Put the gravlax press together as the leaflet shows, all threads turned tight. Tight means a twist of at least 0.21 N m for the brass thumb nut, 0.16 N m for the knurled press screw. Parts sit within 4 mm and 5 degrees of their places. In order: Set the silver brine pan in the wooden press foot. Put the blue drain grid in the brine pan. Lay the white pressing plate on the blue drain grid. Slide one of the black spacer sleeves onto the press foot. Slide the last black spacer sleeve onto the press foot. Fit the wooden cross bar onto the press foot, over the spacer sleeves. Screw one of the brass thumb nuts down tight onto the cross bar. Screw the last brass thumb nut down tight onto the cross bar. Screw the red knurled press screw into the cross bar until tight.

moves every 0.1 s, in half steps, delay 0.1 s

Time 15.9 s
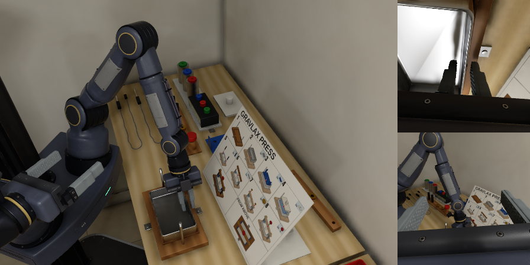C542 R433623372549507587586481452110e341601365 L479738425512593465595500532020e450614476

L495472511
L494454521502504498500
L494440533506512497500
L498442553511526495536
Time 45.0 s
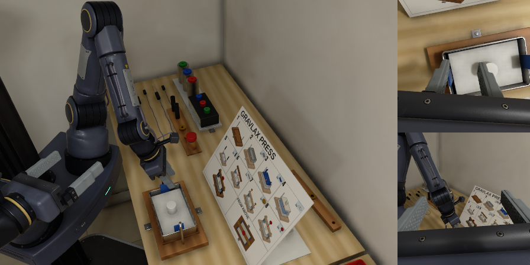C542 R433623372549507587586481452110e342601364 L468714438537593502505500400042e427600484

L512478607502498498500
L506482608
L502486608502496500500
L500488609
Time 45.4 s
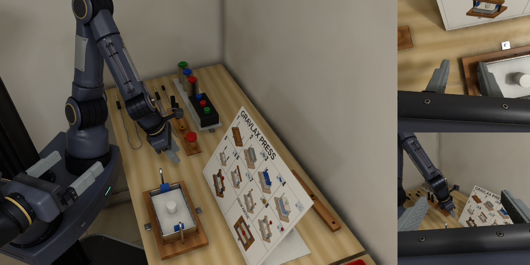C542 R433623372549507587586481453110e342601364 L471710460538592503506501400042e417599503

L496490607502496498500
L492492606
L488492608502496500500
L484494608502496500500
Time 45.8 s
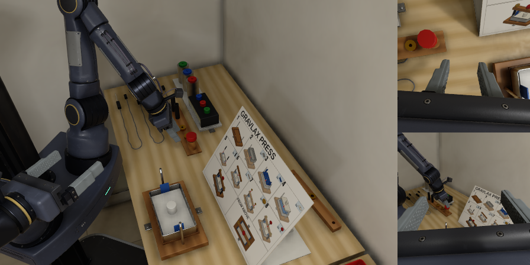C542 R433623372549507587586481453110e342601364 L471708483539592504508501400042e402601515

L481496605502496500500
L481498605502496500500
L480498607500496500500
L476500607e440524523
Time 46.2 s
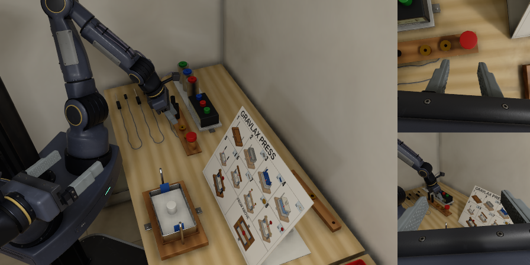C542 R433623372549507587586481453110e342601364 L467707506539592506511502401042e387604521

L475500605502496500500e444528524
L473502604502496500500e452528523
L473502604
L473502602500498500500
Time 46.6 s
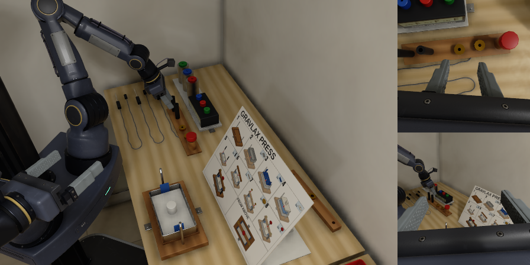C542 R433623372549507587586481453110e342601365 L462707529539592507513501401042e374610526

L473506600
L476508589500498502500
L481508579500498502500
L483510568500498502500e487530528
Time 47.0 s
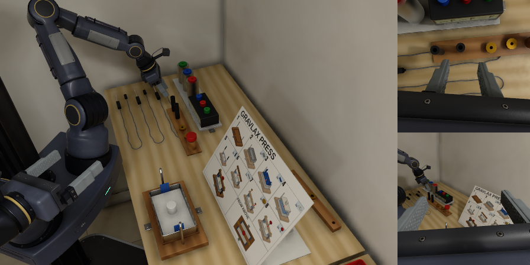C542 R433623372549507587586481453110e342601364 L456709549539592506514501401042e367616532

L488514554
L496516535
L500514520500500502500
L501508512
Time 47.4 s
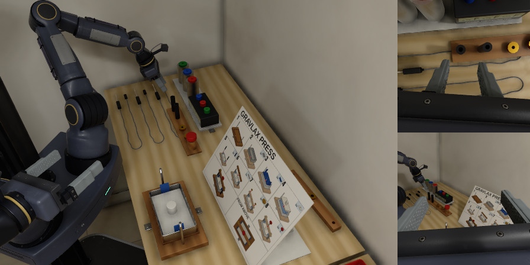C542 R433623372549507587586481453110e342601365 L454711560538592506515500401042e365622537

L501504506
hold
hold
hold
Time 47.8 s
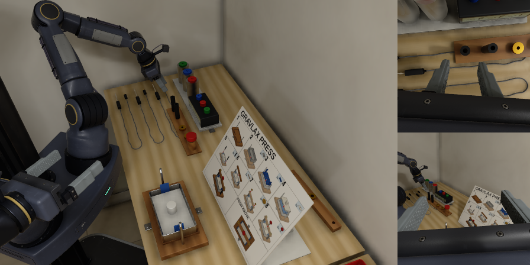C542 R433623372549507587586481452110e341601364 L454713562537593506515500401042e366623538

hold
L500498498
L500498496
hold
L500500498
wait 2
L508518499
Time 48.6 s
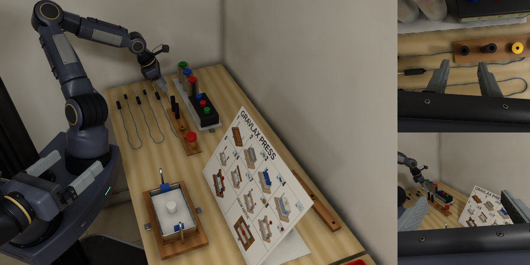C542 R433623372549507587586481452110e341601364 L454713562537593506515501401042e366622538

L516540500
L520554502498500500500
L521556504
L521550504
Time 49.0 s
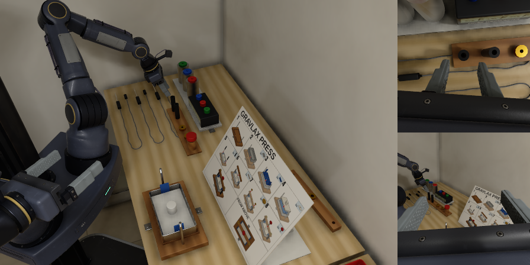C542 R433623372550507587586481452110e341601364 L457721562537593506515500401042e372624542

L516542502
L512532501
L508522501
L504512500
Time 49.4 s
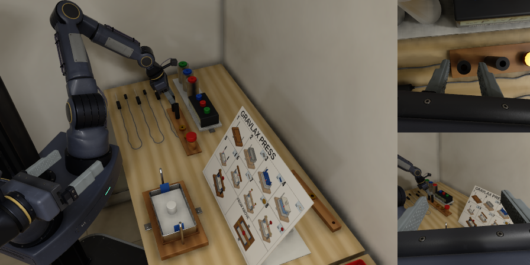C542 R433623372550507587586481452110e341601364 L461730563537593505515499401042e379627548

hold
hold
L498498500500498500460
L500498500500500500460
L500498498500500500460
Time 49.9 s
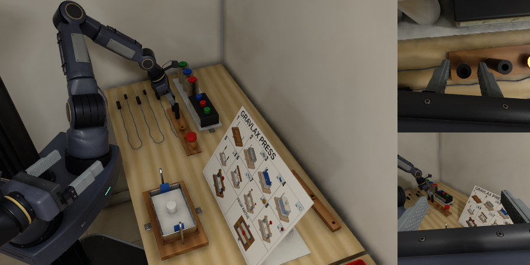C542 R433623372549507587586481452110e341601364 L461732563537593505516500401042e381628549

hold
L498498500500500500469
L498500500
L500498500
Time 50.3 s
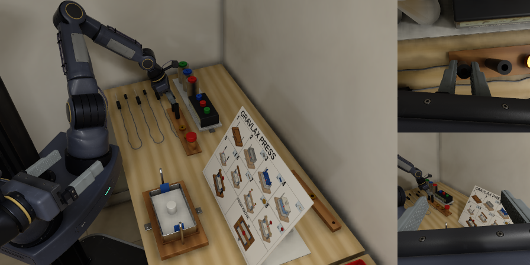C542 R433623372549507587586481452110e341601364 L461732563537593505516500401019e381627549

L500488498
L500476498
L498466500
L500458500
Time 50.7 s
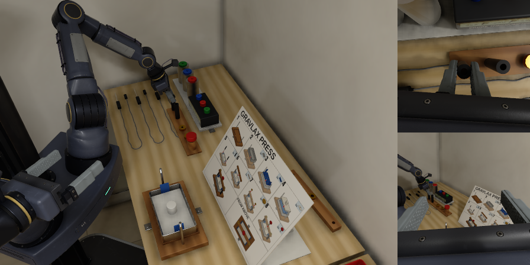C542 R433623372549507587586481452110e342601365 L461730563537593505516499401018e380627548

L500458500
L500464498
L500480500
hold
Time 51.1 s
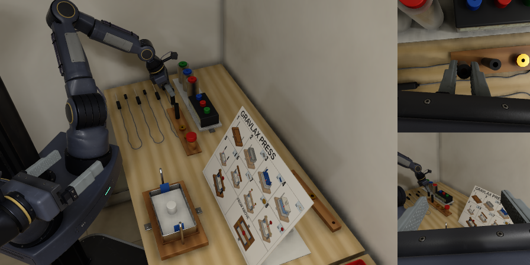C542 R433623372549507587586481452110e342601365 L461721563537593505516500401018e377624544

hold
hold
L497478494500502498500
L495456489502504498500
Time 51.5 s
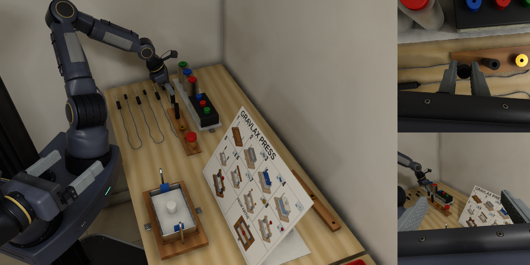C542 R433623372549507587586481452110e342601365 L462721563537593505516500401018e376624544

L489438477502508498500e463486472
L488428463502510498500e454488467
L482422448502512498500e447490460
L481420434502512500500e445494458
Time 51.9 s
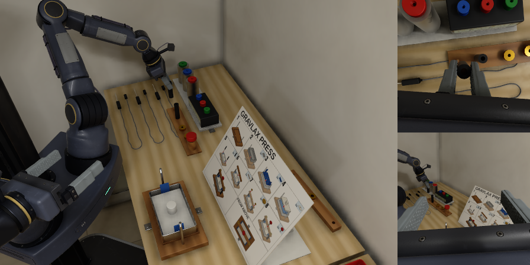C542 R433623372549507587586481452110e342601364 L460709558539592505511501401018e369621538

L481424424502512498500
L483428415502514498500
L484434413502514500500
L486438407502514500500
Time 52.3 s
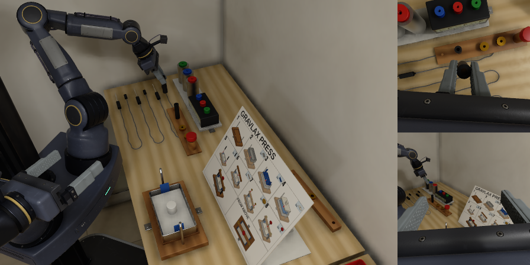C542 R433623372549507587586481452110e341601364 L456692543540591503502503400018e358620529

L489446405502514500500
L491450400502514500500e486508498
L495456398502514500500e499504506
L496462396502516502500
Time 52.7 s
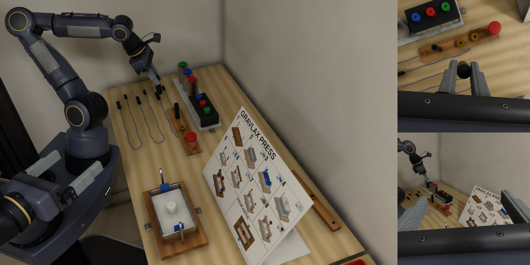C542 R433623372549507587586481452110e341601364 L453680523540591502492506400018e352621526

L500468393500516502500
L504472393500516502500
L506476391500516502500
L508480388500516502500
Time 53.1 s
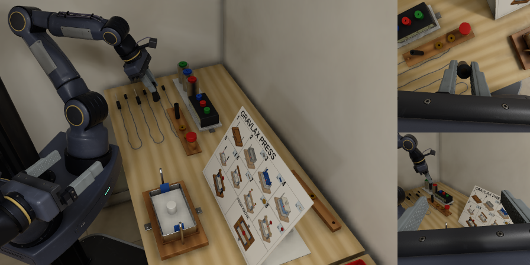C542 R433623372550507587586481452110e342601364 L453674504540592500482508402018e356618526

L510488388500516502500
L513492386500518502500
L516496388498518502500
L518500391498518502500
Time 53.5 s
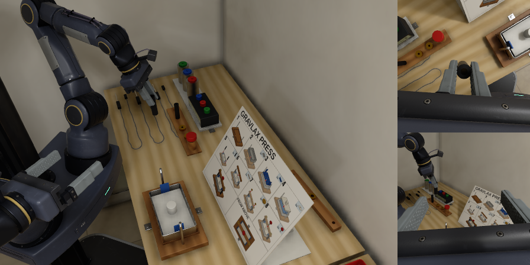C542 R433623372550507587586481452110e342601365 L455670477537593497469509405018e370610525

L520506391498518502500
L522512387498518502500
L522516389498520502500
L524520391498520502500
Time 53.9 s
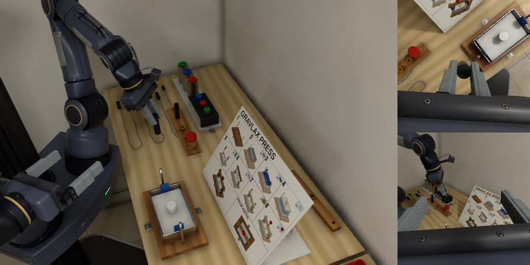C542 R433623372550507587586481452110e341601364 L459672454535594492457508410018e391603519

L524524393496520502500
L526528394496522502500
L527532398496522502500
L527536400496522500500
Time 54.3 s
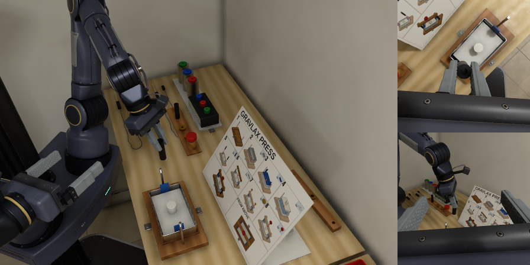C542 R433623372550507587586481452110e341601364 L465677431531594486444506417018e414600507

L527542402496524500500
L528544406494524501500
L527544417494522501500
L522542429494522499500
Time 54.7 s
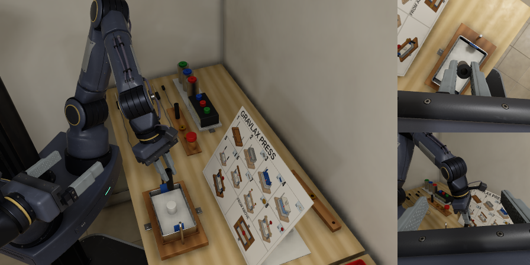C542 R433623372550507587586481452110e341601364 L470686411526594479431503428018e433603493

L518538444494520499500
L515534456494518499500
L509526473494514499500
L504518485496512498500
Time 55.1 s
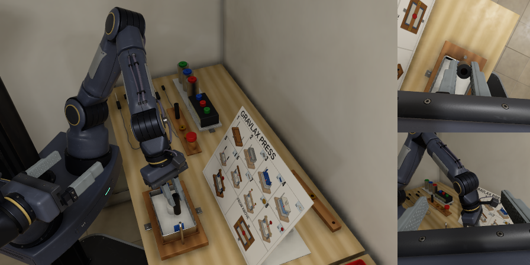C542 R433623372550507587586481452110e341601365 L475694397522593472421501439018e443608483

L501510494496508500500
L500506496498504500500
L500504500
hold
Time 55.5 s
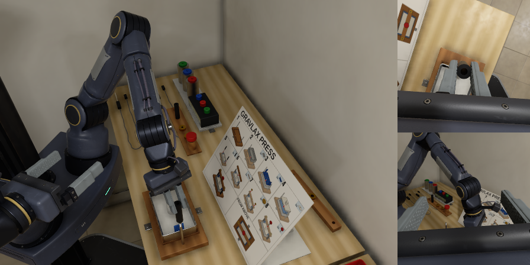C542 R433623372550507587586481452110e341601365 L476697395521593469418499443018e446610482

hold
L498498502
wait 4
L498498504
hold
hold
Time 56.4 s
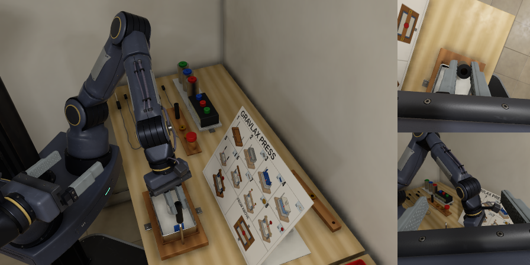C542 R433623372549507587586481452110e341601365 L476698395521593469417500444018e446610482

hold
L498502502500502500500
L498506502
L498510502
L498510502
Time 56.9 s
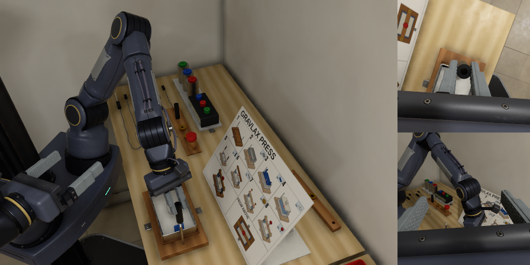C542 R433623372549507587586481452110e341601365 L476699395521593469417500444018e446610482

L498508500
L498508502
L498508502
L498508502
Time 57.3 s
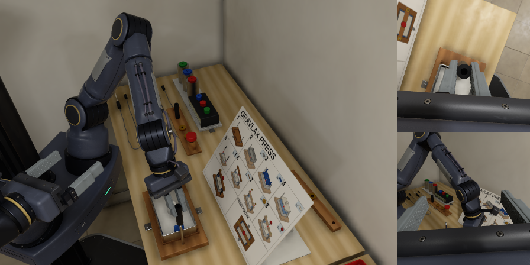C542 R433623372549507587586481452110e341601365 L475701395521593469417500444018e447611481

L498506502
hold
hold
hold
L498510502
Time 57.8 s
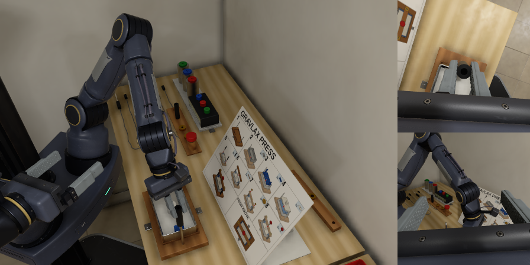C542 R433623372549507587586481452110e341601365 L475702395521593469417500444018e447611480

L498522502
L498536502
L498544500
L498554502
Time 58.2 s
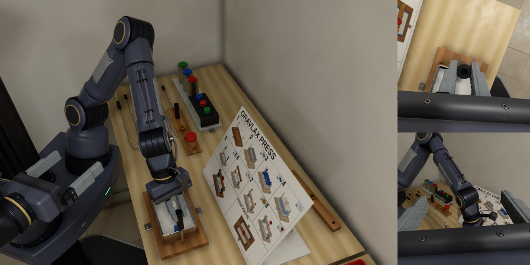C542 R433623372550507587586481452110e341601365 L475708395521593469417500444018e448612479

L498558502
L498558502
L500552502
L498544502
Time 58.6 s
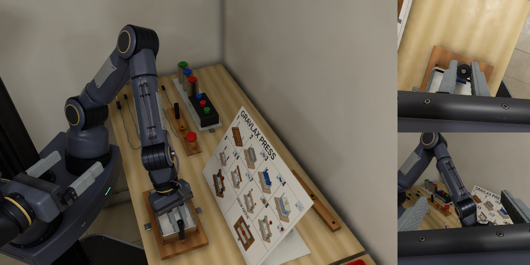C542 R433623372550507587586481452110e341601365 L475721395521593469417500444018e451615473

L498536502
L498526502
L498516502
L498506502
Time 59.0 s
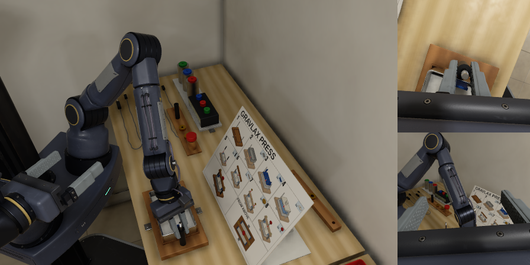C542 R433623372550507587586481452110e341601365 L476728395521593469417500444018e453618468

L498504502
hold
hold
L498498502
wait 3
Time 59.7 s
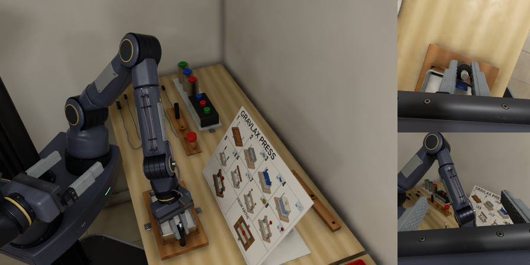C542 R433623372549507587586481452110e341601365 L475728395521593469417500444018e453618467

hold
hold
hold
hold
L498498502500500500510
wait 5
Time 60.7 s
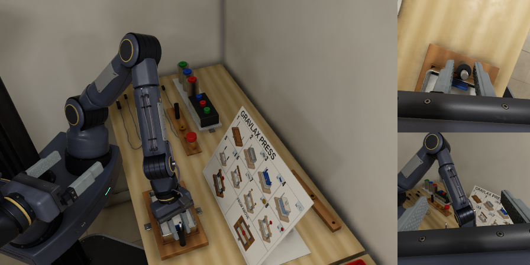C542 R433623372549507587586481452110e341601365 L475728395521593469417500444028e453618467

L498496504
L495480509
L488462519500498500514
L477446533502494502500
L463442550504488504500
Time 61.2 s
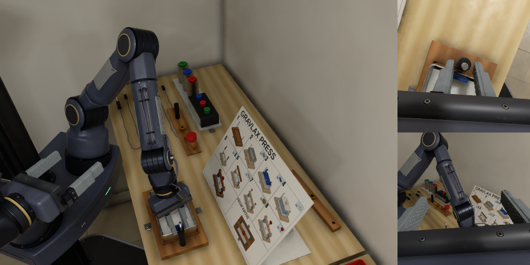C542 R433623372549507587586481452110e341601365 L474723397521593469417500443028e451616471

L449450570504482504500
L439462585506478503500
L438470593507476505500
L441474599505476506500
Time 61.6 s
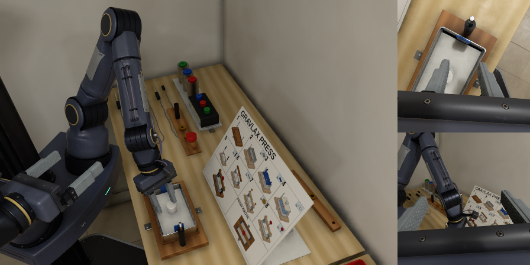C542 R433623372549507587586481453110e341601365 L463713412522594475426500433042e440606482

L447478604505474506500
L453480606505472506500
L460482609505470506500
L466484612504468504500
